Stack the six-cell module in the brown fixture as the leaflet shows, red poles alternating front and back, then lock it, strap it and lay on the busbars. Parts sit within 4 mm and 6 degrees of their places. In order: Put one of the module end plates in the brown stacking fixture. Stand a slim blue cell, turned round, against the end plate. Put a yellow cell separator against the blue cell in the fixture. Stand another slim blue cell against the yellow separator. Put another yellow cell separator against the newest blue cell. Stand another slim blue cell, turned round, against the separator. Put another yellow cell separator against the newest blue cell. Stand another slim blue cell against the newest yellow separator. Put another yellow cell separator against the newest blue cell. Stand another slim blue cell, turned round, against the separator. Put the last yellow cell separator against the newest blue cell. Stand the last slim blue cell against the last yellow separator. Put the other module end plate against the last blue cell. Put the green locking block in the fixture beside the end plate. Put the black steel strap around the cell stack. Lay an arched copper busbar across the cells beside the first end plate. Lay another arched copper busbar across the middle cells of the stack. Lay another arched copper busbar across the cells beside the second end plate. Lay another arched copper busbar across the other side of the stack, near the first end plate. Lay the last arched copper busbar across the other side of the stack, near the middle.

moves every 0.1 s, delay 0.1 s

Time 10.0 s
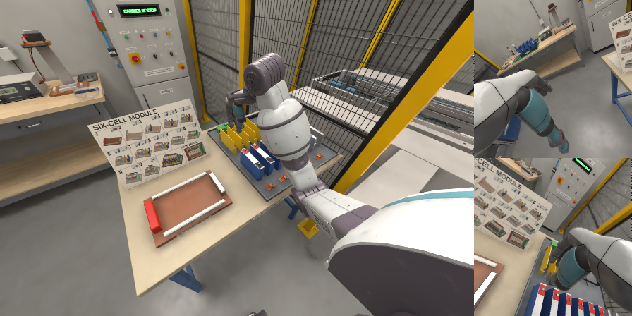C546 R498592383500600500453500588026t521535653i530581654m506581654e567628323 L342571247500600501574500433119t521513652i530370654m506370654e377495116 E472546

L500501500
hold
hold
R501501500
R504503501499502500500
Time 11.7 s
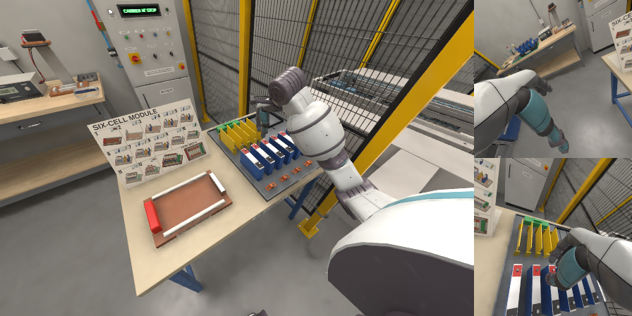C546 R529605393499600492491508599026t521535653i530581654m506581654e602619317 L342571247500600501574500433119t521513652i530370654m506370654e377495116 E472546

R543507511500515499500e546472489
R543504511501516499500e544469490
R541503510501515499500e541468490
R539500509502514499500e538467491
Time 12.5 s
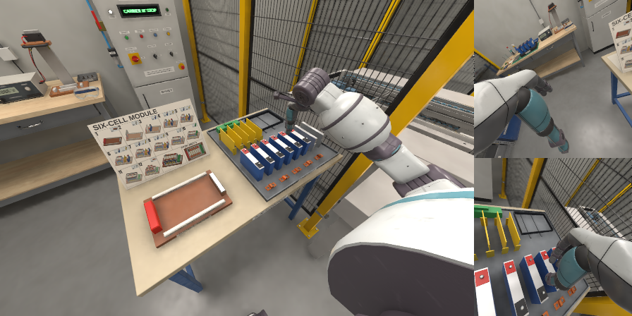C546 R560607401499600495531505595026t521535653i530581654m506581654e634595310 L342571247500600501574500433119t521513652i530370654m506370654e377495116 E472546

R522495506502508499500e519473496
R518494505502507499500e515475497
R515495504502506499500e512479497
R511496504502504500500e509484497
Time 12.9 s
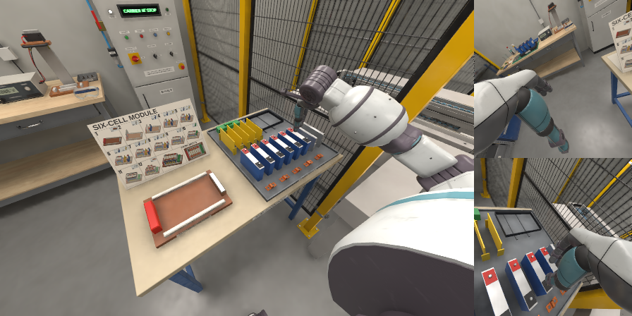C546 R569605403500600499541501591026t521535653i530581654m506581654e642583308 L342571247500600500574500433119t521513652i530370654m506370654e377495116 E472546

R508498503501503500500e506489498
Re503494500
hold
hold
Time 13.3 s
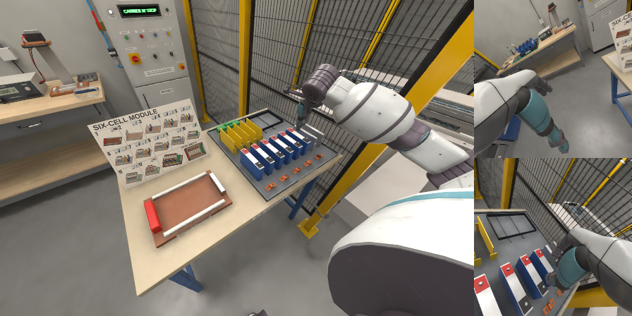C546 R572604405500600500545500589026t521535653i530581654m506581654e645578307 L342571247500600500574500433119t521513652i530370654m506370654e377495116 E472546

R500499500
hold
hold
R502501501500501500500
R504501503500502500500
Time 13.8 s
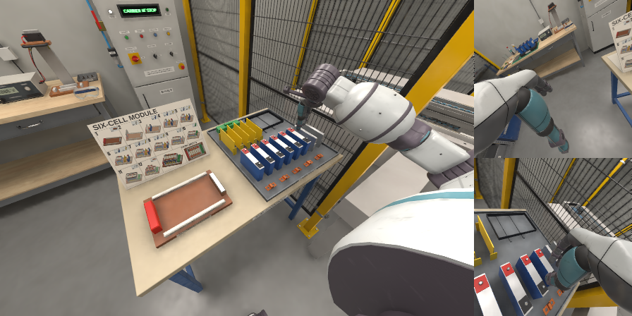C546 R572604404500600500545500590026t521535653i530581654m506581654e645578307 L342571247500600500574500433119t521513652i530370654m506370654e377495116 E472546

R508501507500503500500
R512501512500505500500
R517503516501508500500
R520504519501510499500
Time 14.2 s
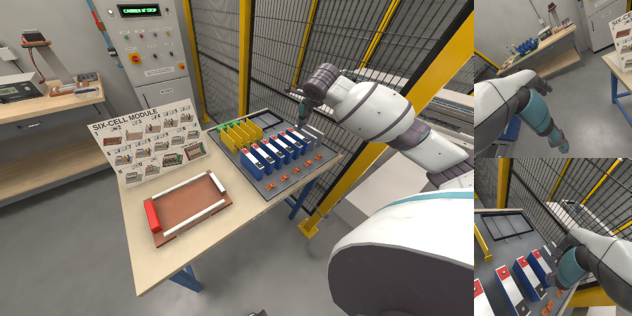C546 R575604407500600500548500588026t521535653i530581654m506581654e645578307 L342571247500600500574500433119t521513652i530370654m506370654e377495116 E472546

R522506520501511499500
R522507521501510499500
R523510521501510499500
R522511521501510499500
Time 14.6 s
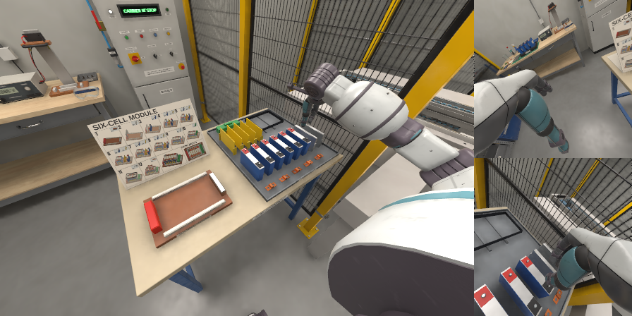C546 R583607415501600501560499580026t521535653i530581654m506581654e642580309 L342571247500600500574500433119t521513652i530370654m506370654e377495116 E472546

R522513520501511499500
R522514520501511499500
R523516520501511499500
R523517521501510499500
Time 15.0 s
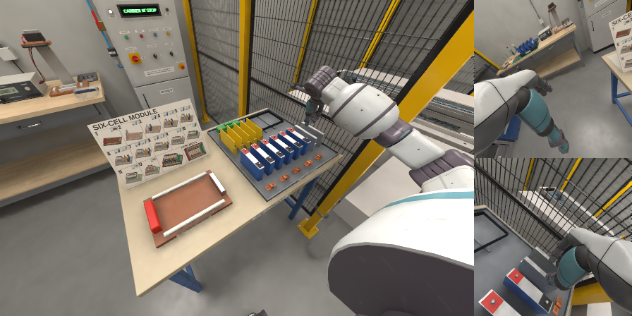C546 R592612423501600501571498570026t521535653i530581654m506581654e639583312 L342571247500600500574500433119t521513652i530370654m506370654e377495116 E472546

R522519520501510499500
R521519519501510499500e490506508
R516516515501508499500
R511511511501505499500
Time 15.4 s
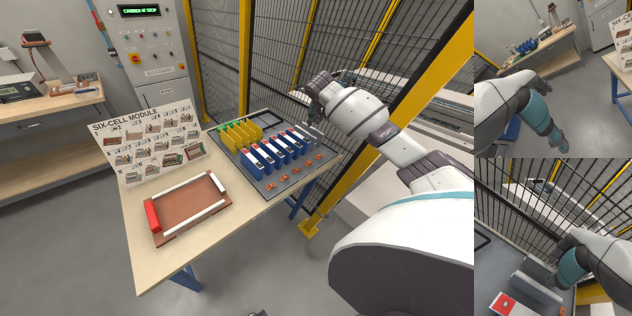C546 R601619431502600501581497559026t521535653i530581654m506581654e635586315 L342571247500600500574500433119t521513652i530370654m506370654e377495116 E472546

R506506506
hold
hold
hold
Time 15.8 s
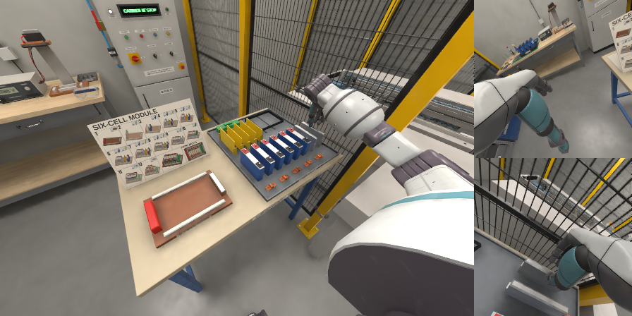C546 R605622434503600502583497556026t521535653i530581654m506581654e633587316 L342571247500600500574500433119t521513652i530370654m506370654e378495116 E472546

hold
R500505500500501500500
R501510500
R502517500
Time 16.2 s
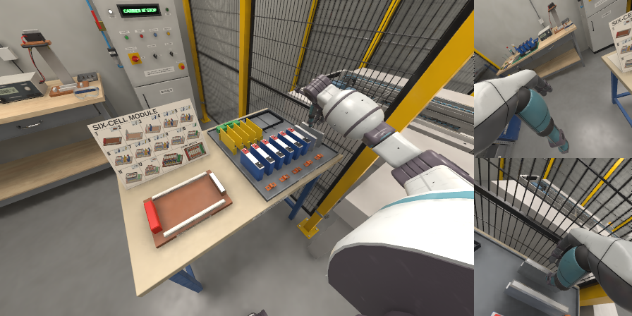C546 R605623434503600502584496555026t521535653i530581654m506581654e633588316 L342571247500600500574500433119t521513652i530370654m506370654e378495116 E472546

R502519500
R501518499
R500513500
R500507500
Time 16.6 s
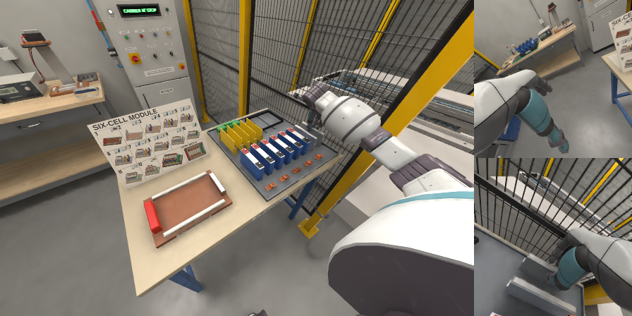C546 R605630434503600502583496555026t521535653i530581654m506581654e632590315 L342571247500600500574500433119t521513652i530370654m506370654e377495116 E472546

hold
hold
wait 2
Rt500504500i500498500m500497500
Rt500506500i500496500m500496500
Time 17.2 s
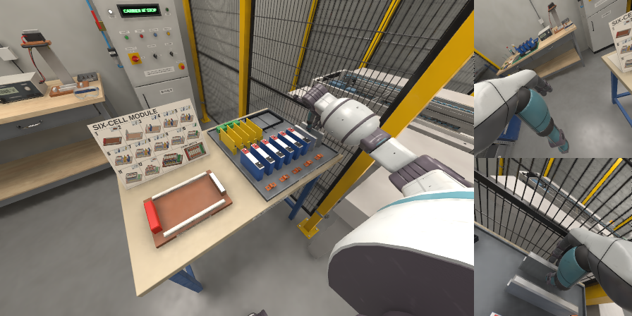C546 R605631434503600502584496555025t521535653i530581654m506581654e632591315 L342571247500600500574500433119t521513652i530370654m506370654e377495116 E472546

Rm500496500
Rt500505500i500496500m500496500
Rt500504500i500496500m500496500
Rt500504500i500496500m500496500
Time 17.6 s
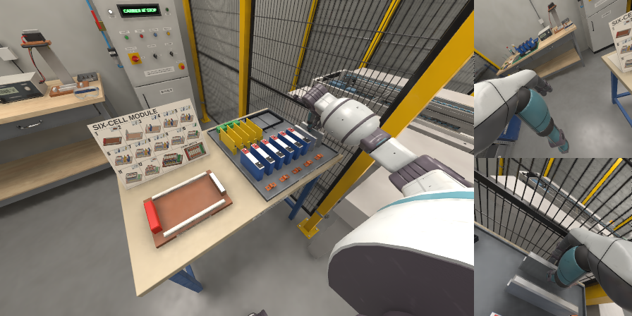C546 R605631434503600502584496555014t522542653i530576654m506576654e632591315 L342571247500600500574500433119t521513652i530370654m506370654e378495116 E472546

Rt500500499i500496500m500499500
Rt500504498i500498499
Rt501514496i500494497m500496498
Rt502522493i500489496m500494497
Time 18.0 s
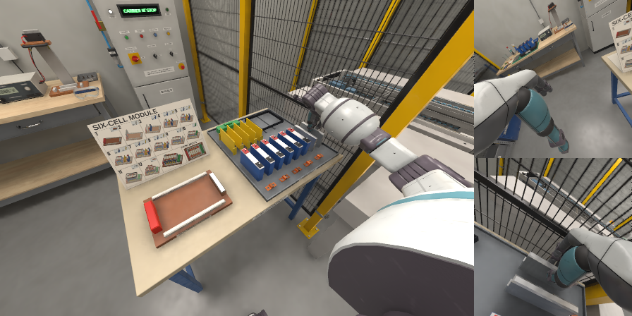C546 R605631434503600502584496555012t522542653i530573655m506574655e632591315 L342571247500600500574500433119t521513652i530370654m506370654e377495116 E472546

R500497500t502523492i500487495m500492497
R500492500i499486495
R499480499
R497465498500499500500
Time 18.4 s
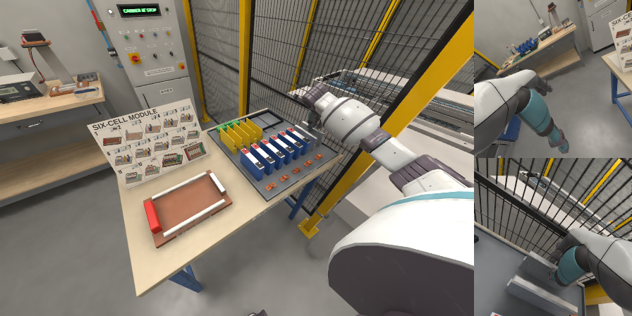C546 R605630434503600502584496555008t522545653i530574654m505574654e632591315 L342571247500600500574500433119t521513652i530370654m506370654e377495116 E472546

R495452496500497500500e505481506
R492446494499496500500e506479506
R488449491500494500500e507480504
R481460486499490500500e508485500
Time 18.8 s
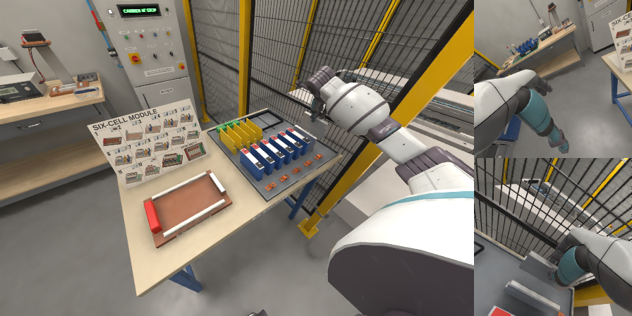C546 R603611433503600502581496558008t521545653i529574654m505574654e634585317 L342571247500600500574500433119t521513652i530370654m506370654e377495116 E472546

R474470482500487500500e510487496
R468479479500484500500
R465486476500482500500
R464491475499481500500
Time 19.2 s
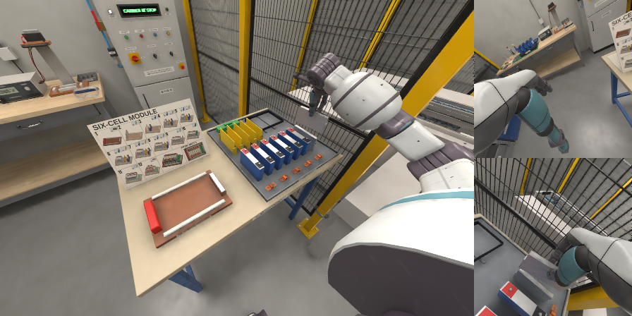C546 R592601425503600503569496572008t521545653i529574654m505574654e638579315 L342571247500600500574500433119t521513652i530370654m506370654e377495116 E472546

R463494475499481500500
R463497475500481501500e509497490
R463498475500481501500e509496491
R463499475500481501500e507496492
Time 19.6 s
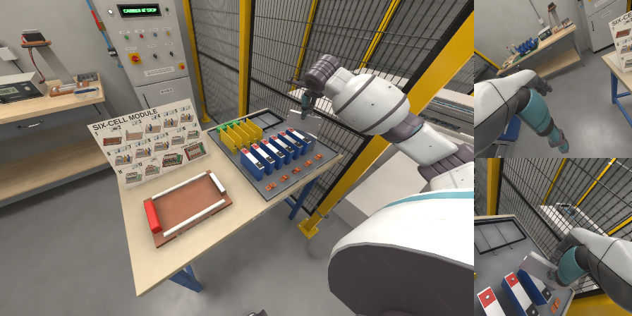C546 R578599415503600504548495588008t521545653i529574654m505574654e642578311 L342571247500600500574500433119t521513652i530370654m506370654e377495116 E472546

R462499475499481501500e505499494
R461499474500480501500
R462500474500480501500
R462499475500480501500
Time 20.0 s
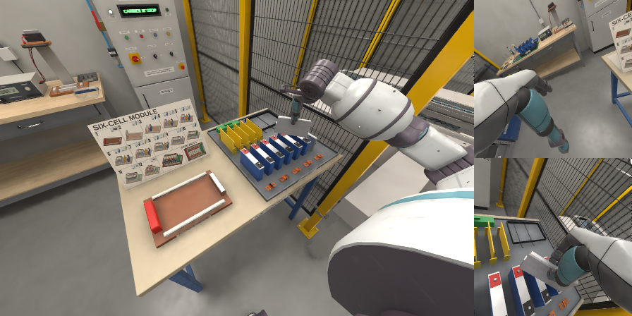C546 R562600405502600504523495597008t521545653i529574654m505574654e644577309 L342571247500600500574500433119t521513652i530370654m506370654e377495116 E472546

R463498475499481501500
R462499475499481501500
R462499475500481501500
R461500475500480501500
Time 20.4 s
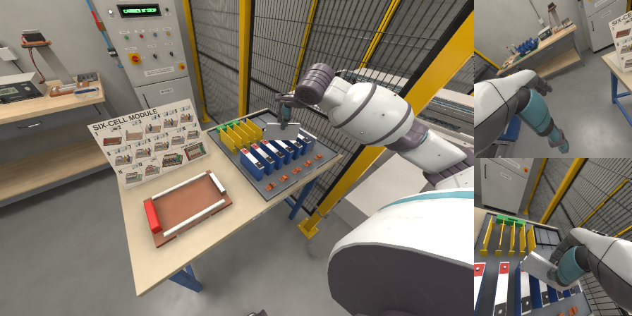C546 R547600395500600504496496600008t521545653i529574654m505574654e644578309 L342571247500600500574500433119t521513652i530370654m506370654e377495116 E472546

R461500474500480501500
R461500474500480501500
R460500474500480501500
R461500474500480501500
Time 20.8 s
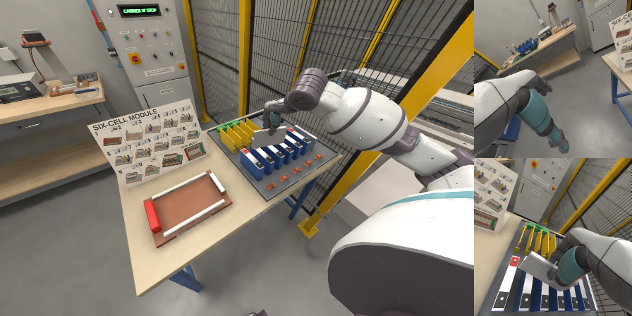C546 R532600385499600505469495595008t521545653i529574654m505574654e641581310 L342571247500600500574500433119t521513652i530370654m506370654e377495116 E472546

R460499474500479501500t501521493m501492496
R461499474500479501500
R460500473499480501500
R460500474499480501500
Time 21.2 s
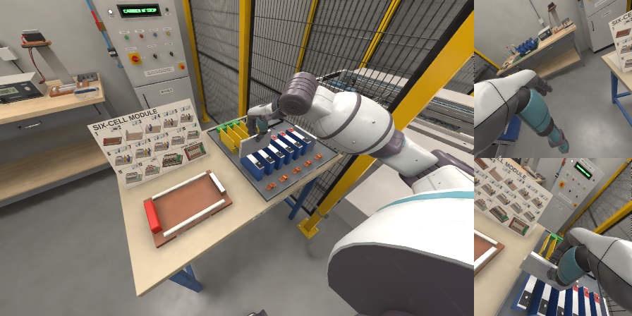C546 R516600375498600504444495583008t521545653i529574654m506573654e636585314 L342571247500600500574500433119t521513652i530370654m506370654e377495116 E472546

R460500474500480501500
R461501475500480501500
R461502474500480501500
R462504475499480501500
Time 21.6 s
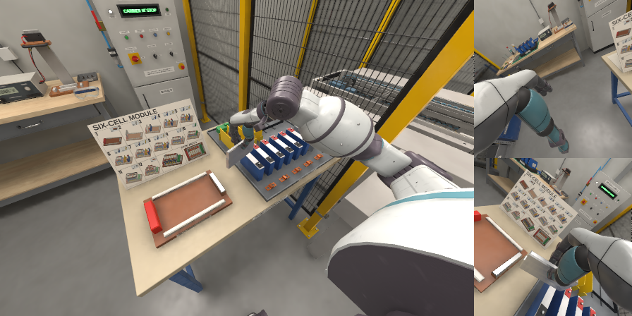C546 R501601364496600503424495564008t521545653i529574654m506573654e627592320 L342571247500600500574500433119t521513652i530370654m506370654e377495116 E472546

R462506475499480501500
R462507475500481501500
R461508475500481501500
R461509475500480501500
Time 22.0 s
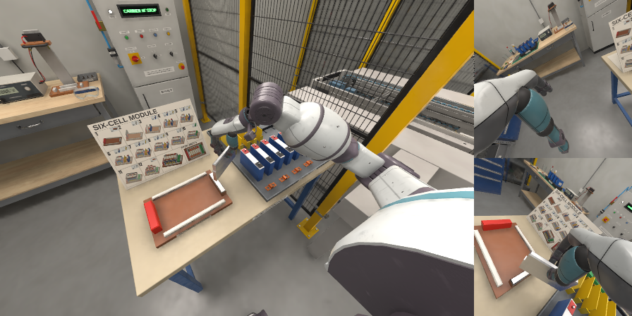C546 R485604354495600502409494542008t521545653i529574654m506573654e615598325 L342571247500600500574500433119t521513652i530370654m506370654e377495116 E472546

R461509474499480501500
R461509474499480501500
R461509474500480501500
R461509475500480501500
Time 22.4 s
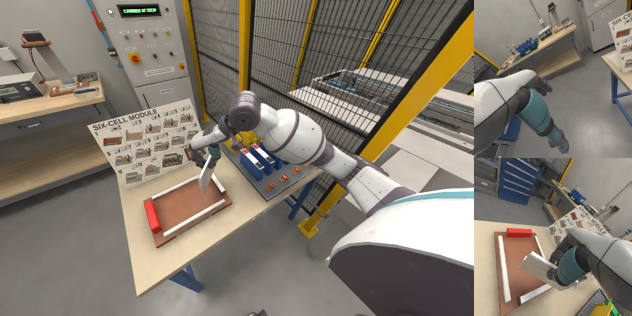C546 R469608344494600500401494515008t521545653i529573654m506573654e601605330 L342571247500600500574500433119t521513652i530370654m506370654e377495116 E472546

R461509474500480500500
R461509474500480500500
R461509474500480501500e456514505
R461509474499481501500
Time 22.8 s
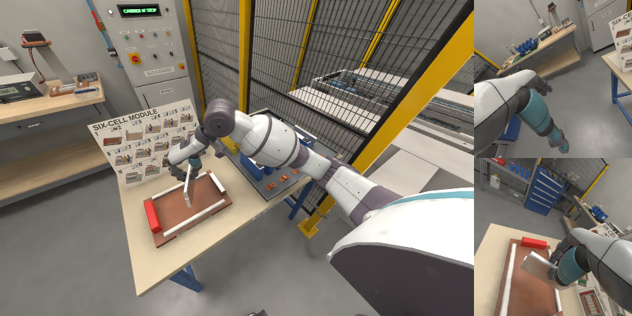C546 R454613333494600499401494487008t521545653i529573654m506573654e585610334 L342571247500600500574500433119t521513652i530370654m506370654e377495116 E472546

R461509474499481501500
R461509474500480501500
R464509476500481501500
R468509479500484500500
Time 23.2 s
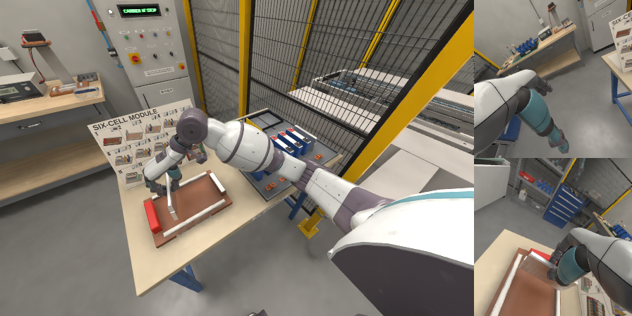C546 R438617323494600497409493460008t521545653i529573654m506573654e566614335 L342571247500600500574500433119t521513652i530370654m506370654e377495116 E472546

R475508484500488500500
R483506489500492501500
R492503494500495501500
R498500497
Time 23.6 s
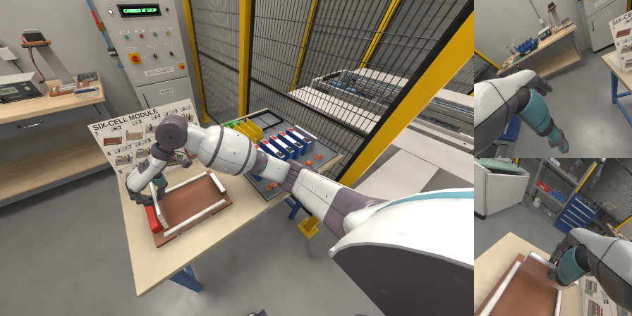C546 R429621317495600496416493446008t521545653i529574654m506573654e554615336 L342572247500600500574500433119t521513652i530370654m506370654e378495116 E472546

R500498499
hold
hold
hold
